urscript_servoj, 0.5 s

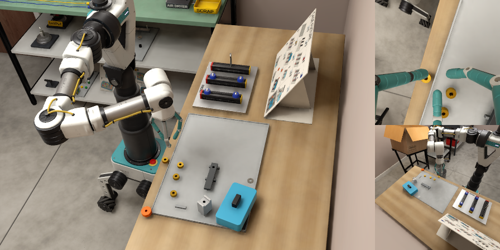R joints 82 78 -77 121 -90 92 -133, 381 -305 97, 0 3 -100, 100 -8 0, 32, tips 0 -23 199, 19 11 200, -19 11 200. Torso joints 354. Base. Camera 1021 -1274 1375, -34 60 -72, 91 40 -9
servoj([1.4251, 1.3654, -1.3500, 2.1115, -1.5660, 1.6080, -2.3232])
rq_move(208)
set_thumb([0.000, -0.023, 0.199])
set_index([0.019, 0.011, 0.200])
set_middle([-0.019, 0.011, 0.200])
set_torso([0.354])
set_base([0.000, 0.000, 0.0000])

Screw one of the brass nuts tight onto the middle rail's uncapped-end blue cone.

servoj([1.3313, 1.4588, -1.3935, 2.1203, -1.6505, 1.5008, -2.6175])
rq_move(206)
set_thumb([0.000, -0.024, 0.199])
set_index([0.020, 0.012, 0.200])
set_base([0.000, 0.000, 0.0004])
